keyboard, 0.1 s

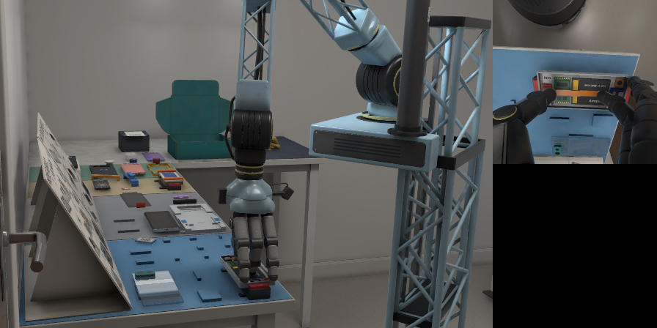R 13 481 1314, -2 100 0, 29 0 -96, 70, tips 0 -44 174, 30 95 176, 0 49 178, -30 94 176. Base. Camera 1336, 1 21 98, 100 -3 0

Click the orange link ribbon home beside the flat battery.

> x15
